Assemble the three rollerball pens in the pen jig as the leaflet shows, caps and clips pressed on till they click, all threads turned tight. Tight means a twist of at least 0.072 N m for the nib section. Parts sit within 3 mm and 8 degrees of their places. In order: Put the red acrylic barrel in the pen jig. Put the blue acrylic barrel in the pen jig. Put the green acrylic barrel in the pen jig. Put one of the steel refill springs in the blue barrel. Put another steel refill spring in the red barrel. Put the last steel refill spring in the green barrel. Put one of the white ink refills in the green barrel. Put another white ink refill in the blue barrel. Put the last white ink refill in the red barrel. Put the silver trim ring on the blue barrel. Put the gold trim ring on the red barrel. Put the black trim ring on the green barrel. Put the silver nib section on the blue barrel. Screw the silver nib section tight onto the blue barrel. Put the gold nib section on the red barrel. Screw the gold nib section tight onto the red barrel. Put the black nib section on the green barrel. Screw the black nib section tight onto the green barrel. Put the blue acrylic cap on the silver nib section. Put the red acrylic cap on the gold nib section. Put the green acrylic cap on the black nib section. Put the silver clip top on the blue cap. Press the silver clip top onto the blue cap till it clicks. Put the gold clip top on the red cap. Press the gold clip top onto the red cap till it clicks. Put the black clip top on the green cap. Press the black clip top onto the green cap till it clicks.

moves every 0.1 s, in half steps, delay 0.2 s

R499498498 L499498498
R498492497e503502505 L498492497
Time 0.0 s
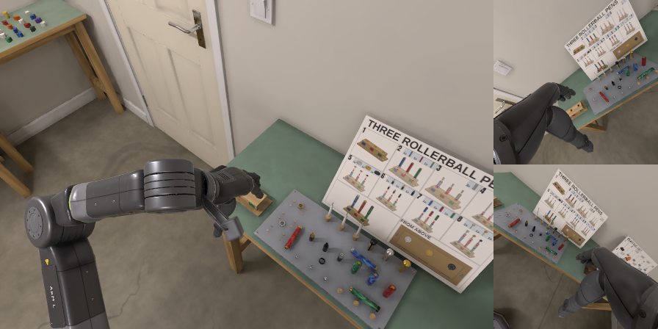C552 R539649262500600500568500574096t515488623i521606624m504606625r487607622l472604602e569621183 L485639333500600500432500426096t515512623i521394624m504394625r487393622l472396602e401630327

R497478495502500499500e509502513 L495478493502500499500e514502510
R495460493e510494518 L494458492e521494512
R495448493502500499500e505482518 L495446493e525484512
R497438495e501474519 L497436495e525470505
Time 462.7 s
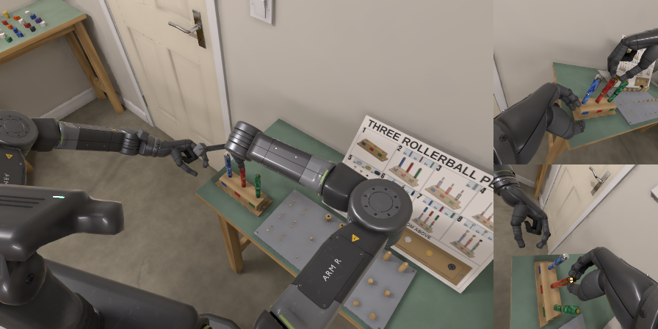C552 R483677395504600500487501599010t515531625i524556625m506558625r490543556l478542551e545621319 L449695404561557445433501426030t515475625i524431626m506431626r490460566l479461559e359621372

R502502499
R499502498
R499502498e497494502
R501500497
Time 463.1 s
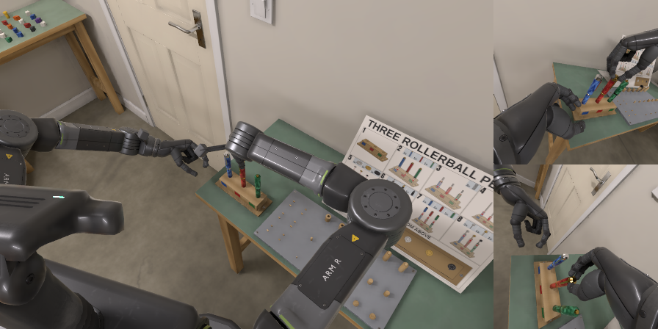C552 R483677396504600500486500599010t515531625i524556625m506558625r490543556l478542551e545621319 L450695404561557445433501426030t515475625i524431626m506431626r490460566l479461559e359621372

R503500498
R502500496
R501502497
hold
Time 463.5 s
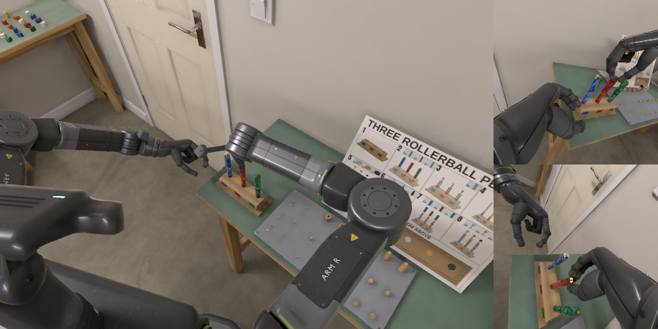C552 R483678396504600500486500599010t515531625i524556625m506558625r490543556l478542551e545620319 L449695404561557445433501426030t515475625i524431626m506431626r490460566l479461559e359621372

hold
hold
R499500498499502498500t500505499i500499500m500496499
R499498498500504500500t500499500i500499500m500499500
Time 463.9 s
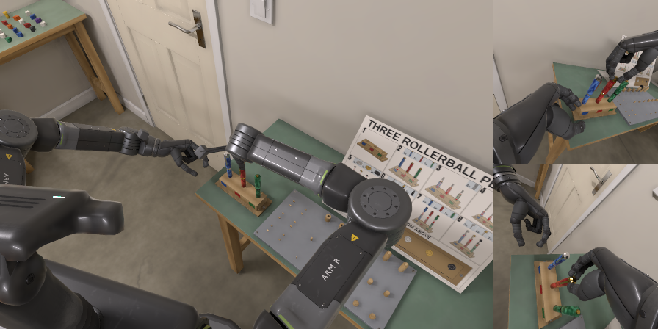C552 R483678396504600500486500599010t515531625i524556625m506558625r490543556l478542551e545621319 L449695404561557445433501426030t515475625i524431626m506431626r490460566l479461559e359621372

R501498497500502500500i500501500m500501500
R502498496500498500500t500498500i500502500m500502500
R502492496500496500500t500498500i500503500m500503500
R501482494499498503500t500497500i500504500m500503500
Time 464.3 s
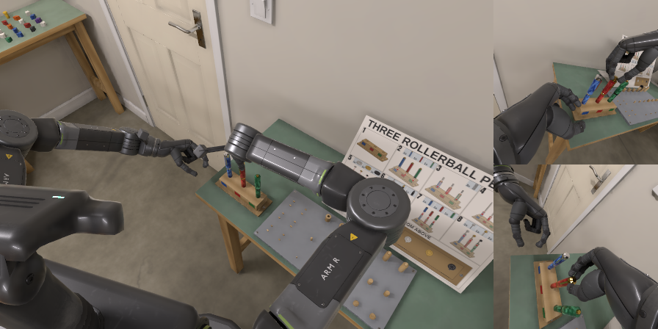C552 R483678396504600500487501599013t515529625i524557625m506559626r490543556l478542551e544621320 L449695404561557445433501426030t515475625i524431626m506431626r490460566l479461559e359621372

R503476493501500504500t500498500i500504500m500504500r500500501l500500501
R503480491500500507500t500501500i500504500r500499502l501498504 L501496497
R503488493i500503500r500498506l500499503
R502494496r500499504l501498505
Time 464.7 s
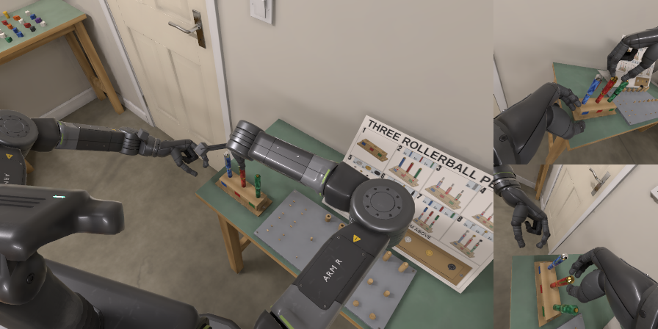C552 R483676395502600500486501599020t515527625i524561625m506563626r490543557l478542552e545620319 L450695404561557445433501426030t515475625i524431626m506431626r490460566l479461559e359621372

Rt500502499l500500503
Rr500500502
Rl500500502
Rt500504500i500495500m500494499r500499504l501499503
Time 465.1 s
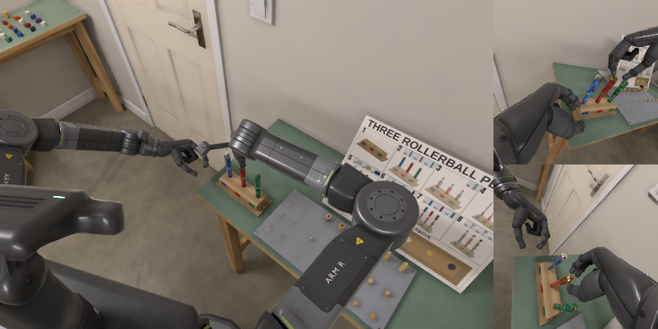C552 R484675394500600500486500599018t515530624i524563625m506564626r490541562l478540557e546620317 L450695404561557445433501426030t515475625i524431626m506431626r490460566l479461559e359621372

Rl501499502
Ri500495500m500494499
Rt500504500i500495500m500495500
Rt500504500i500495500
Rt500504500i500495500m500496500
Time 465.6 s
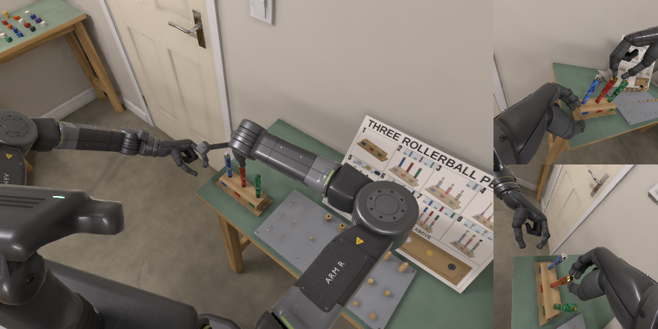C552 R484675394500600500486500599010t515533624i524559625m506558625r490540566l479539560e546620317 L450695404561557445433501426030t515475625i524431626m506431626r490460566l479461559e359621372

Rt500504500i500495500m500495500
Rt500504500i500496500
Rt500504500
Rt500503500m499500500
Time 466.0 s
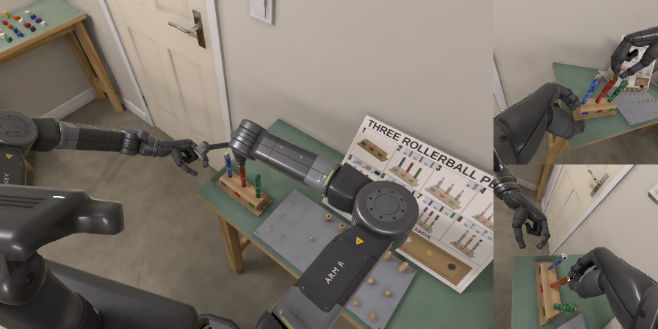C552 R484675394500600500486500599000t515538624i524553626m506553625r490540566l479539560e546620317 L450695404561557445433501426030t515475625i524431626m506431626r490460566l479461559e359621372

R501502497t501507497i499496498m499496498l500500499
R501510497t502516494i497491497m499491496r500500497l500500498
R501516497t503525488i496487494m499487493l501500497
R501518497t502517493i497491496m500492496r500500497l501501497
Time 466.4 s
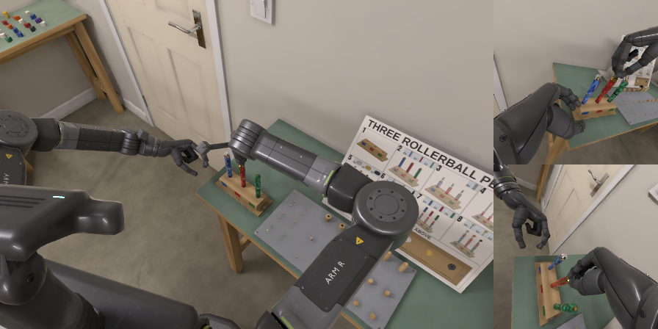C552 R484675394500600500486500599000t515541624i524550625m506551625r490540566l479539559e546620317 L450695404561557445433501426030t515475625i524431626m506431626r490460566l479461559e359621372

R501522497r500500497
R502528496t503525488i496488494m498491495r500500497l501500498
R503530498r500500497l500500498
Rr500500497l500500498
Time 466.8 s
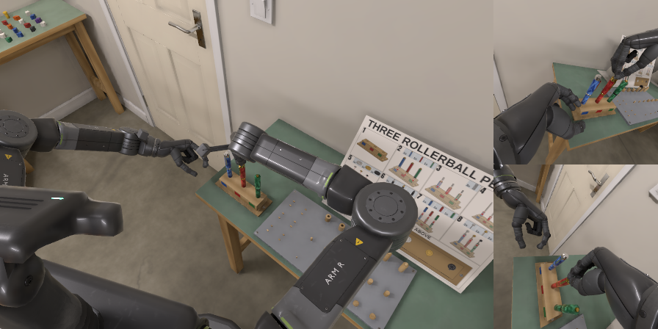C552 R483676395500600501486499599000t516543623i524549625m507547623r490540562l479540556e546621318 L449695404561557445433501426030t515475625i524431626m506431626r490460566l479461559e359621372

R505524494t502520491i498489495m498494497l500500498
R505514494t501515494i499491497m498496499r500501498l500501498
R505506494t500509497i500494498m499499500r499502500l500501499
R505496497t500504499i499496499m500501501l500500501
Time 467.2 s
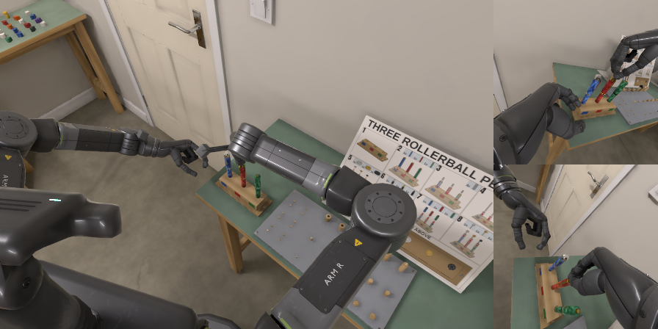C552 R483677395500600501486499599000t516543624i522550625m507546623r490540559l479540553e546622318 L449695404561557445433501426030t515475625i524431626m506431626r490460566l479461559e359621373

R502492496t500505499i499497499r500500503l500500502
Ri499497499m500500501l500499503
Rt500506498i499499499m500501500r500499503
Rt500505498r500500502l501499502
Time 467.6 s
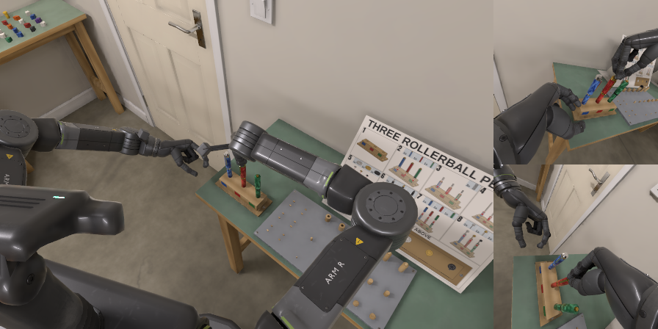C552 R484676395500600499486501599000t516542624i524549625m506547624r490541559l478540554e546621318 L450695404561557445433500426030t515475625i524431626m506431626r490460566l479461559e359621372

Rr500500502l501500502
Rt500509497i499497498m500498499r500500501
Rt501512496i499496498m500496499r500500499l500501500
Rt501513495i499495498m499496498l500500498
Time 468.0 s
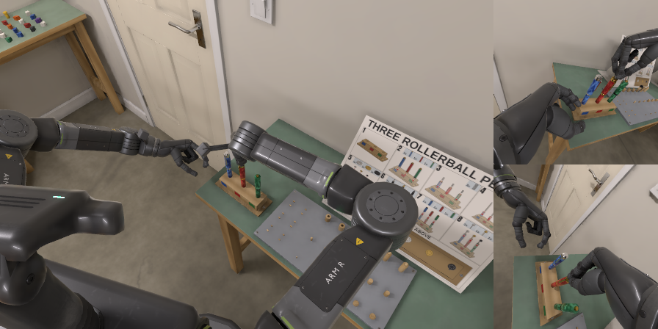C552 R484676394500600500486500599000t515542624i523549625m506548624r490541562l479539556e546621318 L450695404561557445433501426030t515475625i524431626m506431626r490460566l479461559e359621372

Rt501508497i500501500m500499499r500500498
R501498497500502500500t500504498i500501500m500502500
R501498497500504500500t500495499i501508501m500509501r500500502l500500502
Rt499487500i501514501m500513501r500500504l500500502
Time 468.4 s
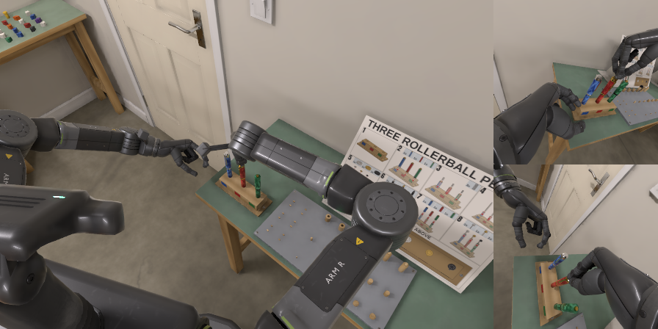C552 R484676394500600500486500599000t515542624i524548625m506548624r490541561l479540555e546621318 L450695404561557445433501426030t515475625i524431626m506431626r490460566l479461559e359621372

R500498500500498500500t499485501i501516501m500513501r500500504
R500500500i500513500m500511501l500500502
R499506503i500508499m500508501r500500502
R499512503t500499500i500503499m500504500e496504505
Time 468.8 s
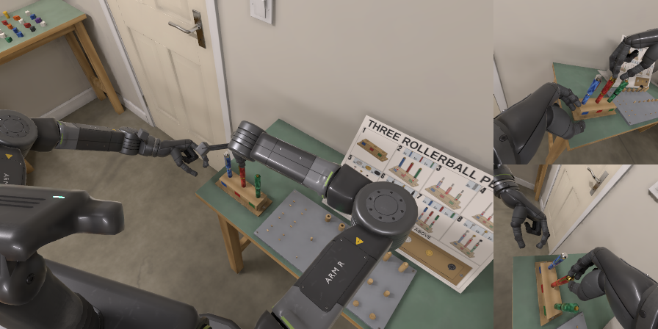C552 R484676394501600500487500599012t514532624i524559626m506560625r490540564l478540557e546621318 L450695404561557445433501426030t515475625i524431626m506431626r490460566l479461559e359621372

R498516501t501501500i500500499m500501500l501500501e496506505
R499512498m500499500e500502500
R501506497
hold
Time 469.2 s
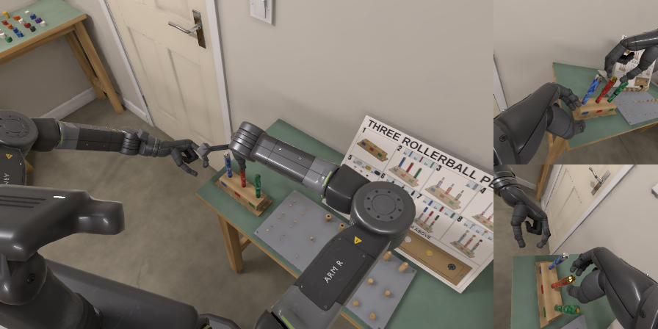C552 R483678395500600499486501599024t514527624i524566625m506567625r490540566l478540559e546622318 L450695404561557445433501426030t515475625i524431626m506431626r490460566l479461559e359621372

hold
hold
hold
hold
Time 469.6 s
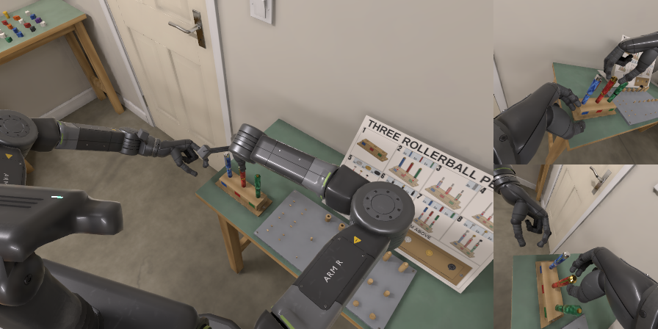C552 R483679395500600499486501599022t515528624i524566625m506566625r490540566l479539559e546622318 L450695404561557445433501426030t515475625i524431626m506431626r490460566l479461559e359621372

Rt500503500i500497500m500496500
Rt500505500i500495500m500495500
Rt500505500m500495500
Rt500505500i500495500m500495500
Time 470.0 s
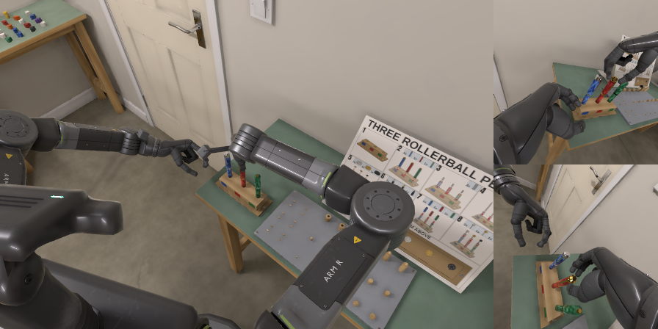C552 R483679395500600499486501599019t515529624i524564625m506564626r490540566l479539559e546622318 L450695404561557445433501426030t515475625i524431626m506431626r490460566l479461559e359621372

Rt500505500i500495500m500495500
Rt500500499i499495500m500499500
Rt500504498i499499499m500498498
Rt501509497i499498499m500496498r500500498l500500499
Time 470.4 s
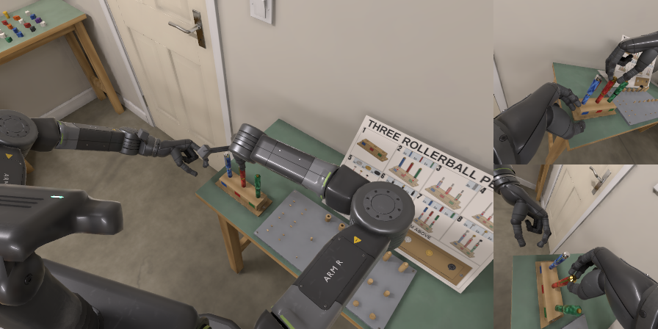C552 R483679395500600500486501599012t515532625i525559626m506559626r490540566l479540559e546622318 L450695404561557445433501426030t515475625i524431626m506431626r490460566l479461559e359621372

Rt501511498r500500497l500500497
Rt501508498m500497499
Rt500506499i499497499r500500497
Rr500500497l500500498
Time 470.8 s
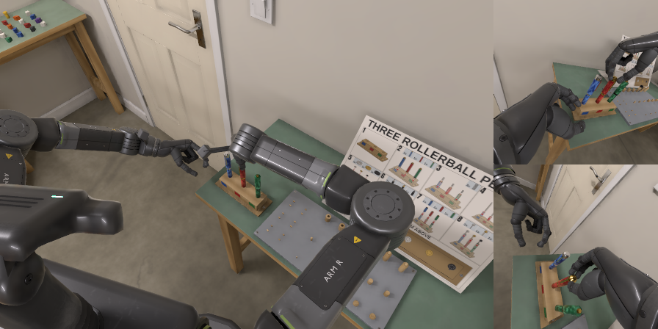C552 R484679395500600499486501599011t515534624i524560626m506560626r490540564l479540557e546622318 L450695404561557445433501426030t515475625i524431626m506431626r490460566l479461559e359621372

Rt500506498l500500498
R501494497t500507498r500500497l500501498
R501490497l500501498
Rr500501498
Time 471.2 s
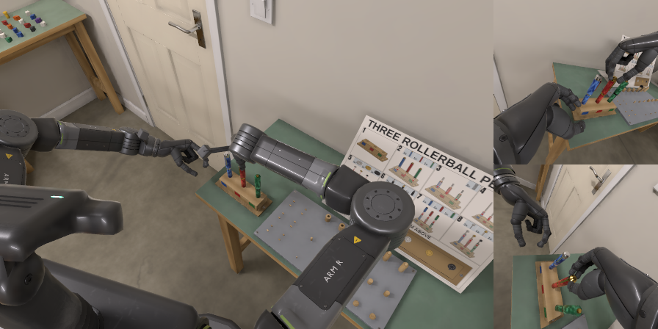C552 R484679395500600499486501599011t515533624i524560626m506560626r490540561l479540555e546622318 L450695404561557445433501426030t515475625i524431626m506431626r490460566l479461559e359621372

Ri500496499m500496498
Rr499501499l500501499
Rt500508498r499501498
hold
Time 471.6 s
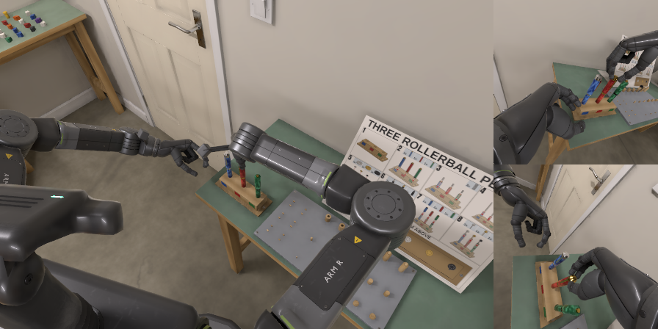C552 R484678395500600500486501599011t515533624i524560626m506559625r490541559l478541553e546621318 L450695404561557445433501426030t515475625i524431626m506431626r490460566l479461559e359621372

Rr500501499
Rr500501499
Rl500500499
Rt501509497
R499498498500496500500
R499500498500494500500i499496498
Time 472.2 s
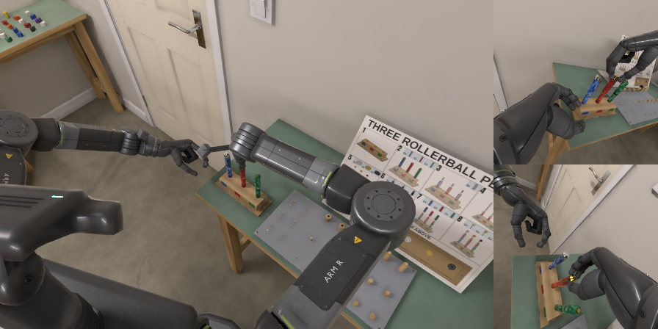C552 R484678395500600499486501599011t515534624i524559626m506559625r490543557l478542552e546621318 L450695404561557445433501426030t515475625i524431626m506431626r490460566l479461559e359621372

R501502497500492500500
R502502499501492502500
hold
hold
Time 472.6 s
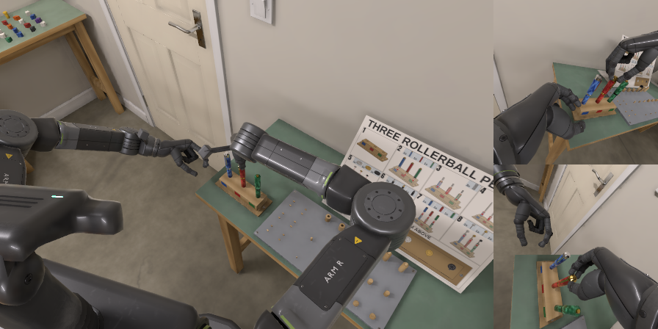C552 R483679395501600499482501598010t515534624i524559625m506560625r490543557l478542551e546622318 L450695404561557445433501426030t515475625i524431626m506431626r490460566l479461559e359621372

hold
R501498497500502500500t500506499i499497499m500497499r500500499
R501498497500504500500t500502500i500499500m500499500r500500499
R501498497500502500500t500499500i500501500m500501500r500500501
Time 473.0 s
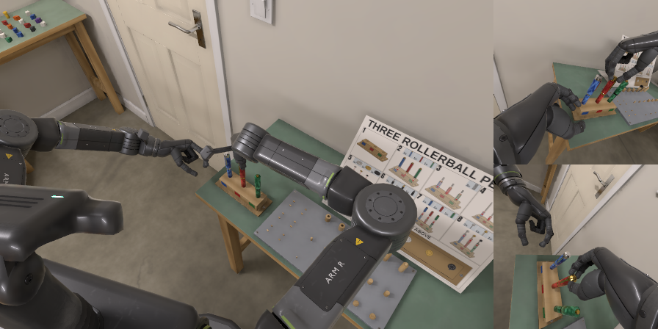C552 R484679395500600500481500598010t515534624i524560625m506560625r490543557l478542551e547622318 L450695404561557445433501426030t515475625i524431626m506431626r490460566l479461559e359621372

R499494498502498499500t500499500i500502500m500502500r500500501
R499482498500496500500t500498500i500502500m500502500
R502466496t500498500i500503500m500502500
R518448488500500500500t500494500i500506500m500506500r500499501l500500501
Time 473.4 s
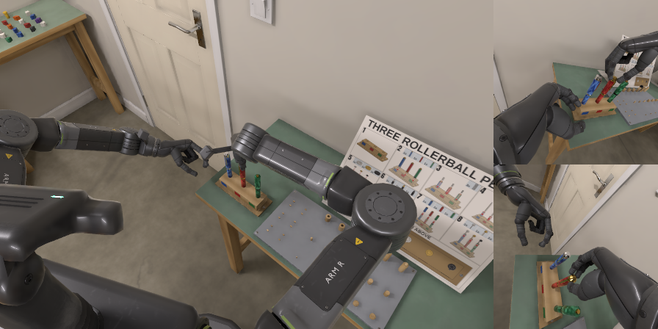C552 R483679395500600500481500598014t515532625i524561625m506561626r490543557l478542551e547622318 L450695404561557445433501426030t515475625i524431626m506431626r490460566l479461559e359621372

R538444474t500493500i500507500m500507500r500498503l501498503
R565468458500502500500r500497504l500499503e542484445
R586500446500504500500i499503500r500499506l501498505
R599522439r500500505l500500503
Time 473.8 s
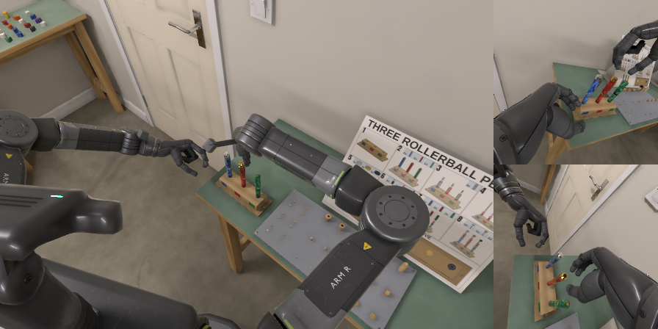C552 R488670393500600500481500598026t515526625i524568625m506568626r490541559l478540553e549619314 L449695404561557445433501426030t515475625i524431626m506431626r490460566l479461559e359621372

R601524438500502500500l500500503
R601524438500502500500r500500502l500500502
R599524439r500500502
R599524439500504500500e534518404
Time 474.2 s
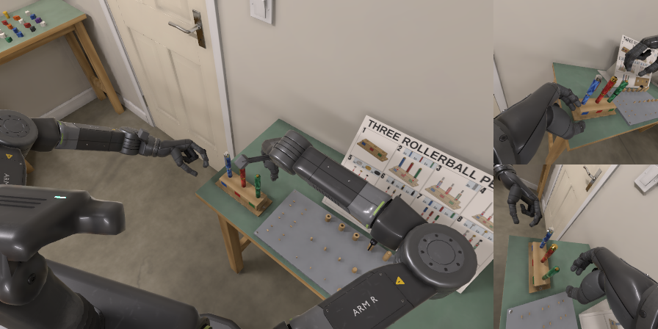C552 R507673382500600500483500599030t515524625i523570625m506569626r490540564l478540557e560621298 L450695404561557445433501426030t515475625i524431626m506431626r490460566l479461559e359621372

R596524439l501500501
R597524440
R596526439497502499500
R597524440
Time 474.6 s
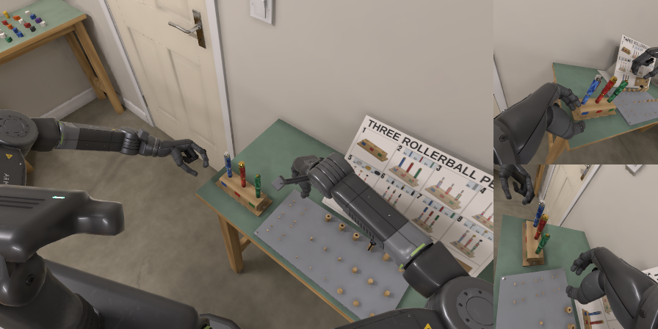C552 R526678370500600501485499599030t515524625i523570625m506569626r490540566l479539559e567626279 L450695404561557445433501426030t515475625i524431626m506431626r490460566l479461559e359621372

R599522439500504500500
R597522440
R597524440500504500500
R595524440
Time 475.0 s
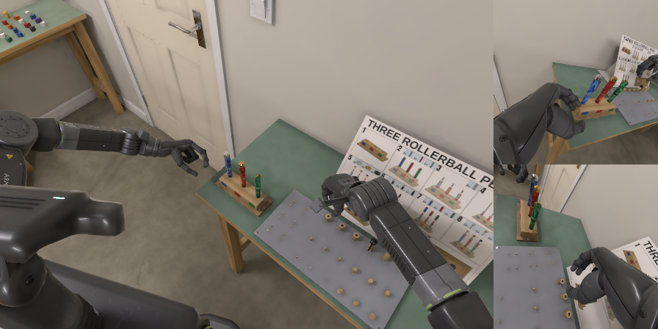C552 R545683359500600500487500599030t515524625i523570625m506569626r490540566l479539559e570630262 L450695404561557445433501426030t515475625i524431626m506431626r490460566l479461559e359621372

R596526442499504498500
R583536448
R568550458
R541556472500502500500
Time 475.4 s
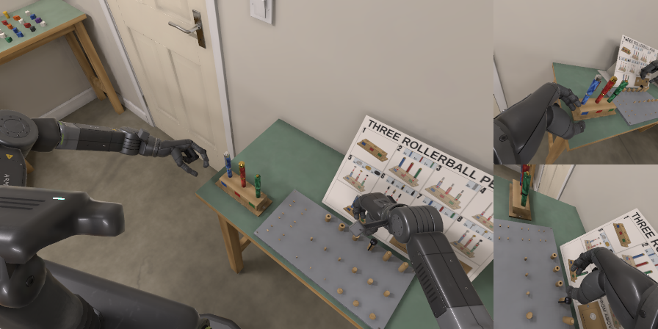C552 R564689348500600500489500599030t515524625i523570625m506569626r490540566l479539559e569633248 L450695404561557445433501426030t515475625i524431626m506431626r490460566l479461559e359621372

R518550488
R502538496
R497528499
R496514498
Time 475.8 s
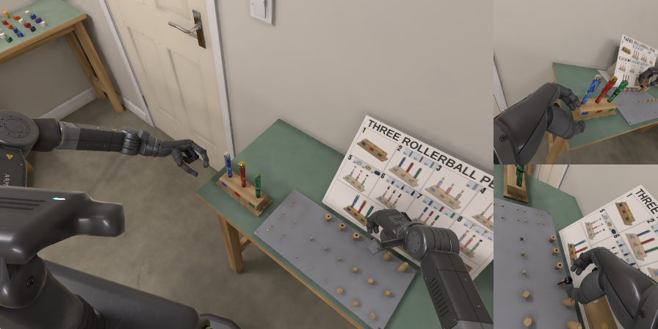C552 R572699343499600500490500599030t515524625i523570625m506569626r490540566l479539559e568634244 L450695404561557445433500426030t515475625i524431626m506431626r490460566l479461559e359621372

hold
hold
R497496499
hold
hold
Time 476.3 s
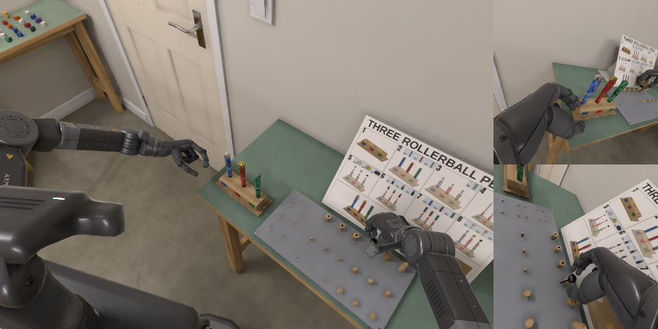C552 R571702343500600500490500599030t515524625i523570625m506569626r490540566l479539559e568634245 L450695404561557445433501426030t515475625i524431626m506431626r490460566l479461559e359621372

hold
hold
hold
R496496501
hold
R494496499
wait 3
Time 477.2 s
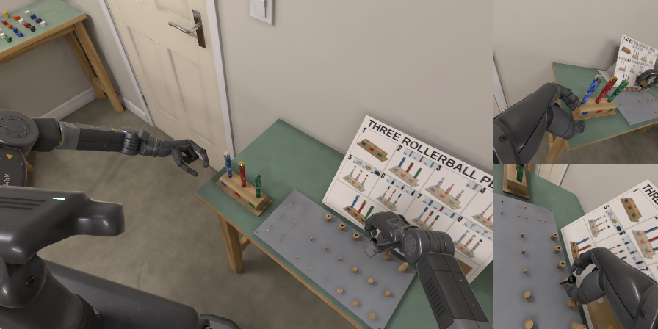C552 R571702344500600500490500599030t515524625i523570625m506569626r490540566l479539559e568634245 L450695404561557445433500426030t515475625i524431626m506431626r490460566l479461559e359621372

Rt500506500i500496500m500494500
hold
Rt500506500i500496500m500494500
Rt500505499i500495500m500494499
Rt500505500m500494500
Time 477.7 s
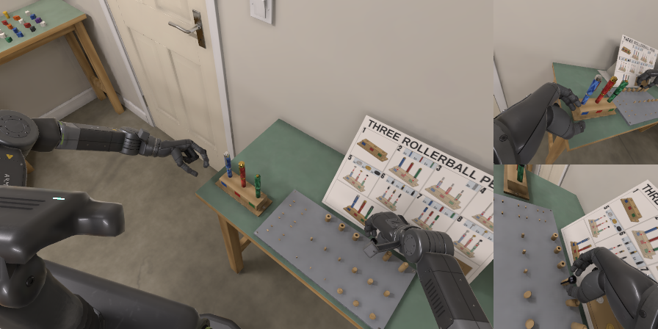C552 R571702344500600500490500599022t515528625i523567625m506565626r490540566l479539559e568634245 L450695404561557445433500426030t515475625i524431626m506431626r490460566l479461559e359621372

Ri500495500m500494500
Rt500499500i500495500m500500499
Ri500495500m500501499
Ri500495500
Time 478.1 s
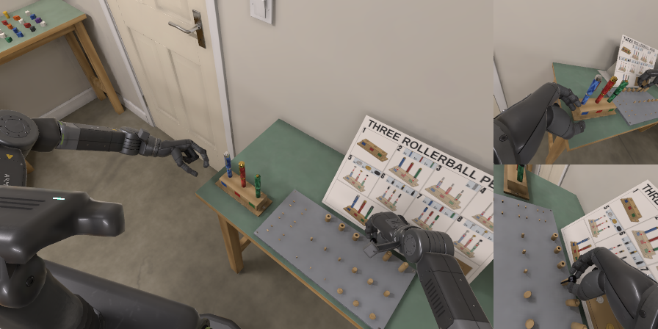C552 R571702344500600500490500599013t515532625i523562625m506560626r490540566l479539559e568634245 L450695404561557445433501426030t515475625i524431626m506431626r490460566l479461559e359621372

Rt500502500i500499500m500499500
Rt501508498i500499499m500497499r500500499l500500499
Rt501507498r500500497l500500498
Ri500498499
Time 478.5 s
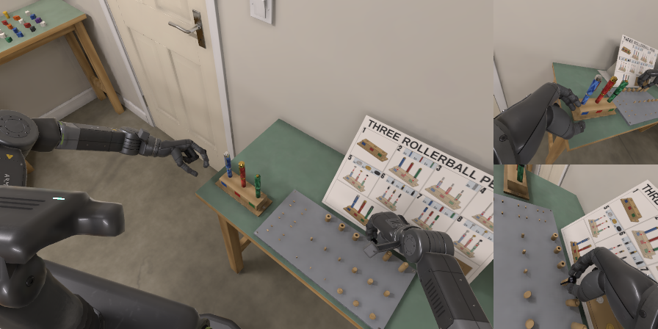C552 R571702344500600500490500599013t515530625i524557626m506560625r490540566l479539559e568634245 L450695404561557445433500426030t515475625i524431626m506431626r490460566l479461559e359621372

Rt500505499i499496499m500497499r500500497l500500498
Rt500506499r500500497l500500498
Rl501501498
R497492499r500500497l501501498
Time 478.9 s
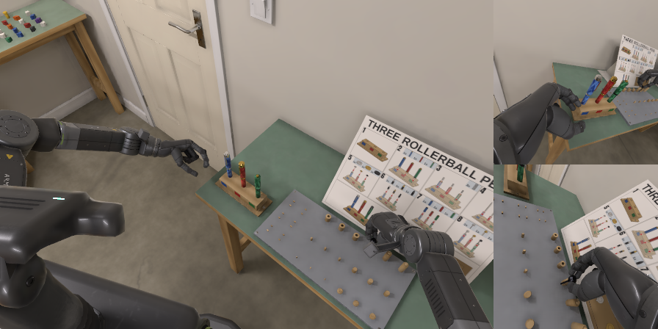C552 R571702344500600500490500599011t515532624i524558625m507560625r490540563l479540557e568634245 L450695404561557445433500426030t515475625i524431626m506431626r490460566l479461559e359621372

R497484499r500501498l500501498
R497476499
R499472498
R499470498t501507498m499497499r500501499
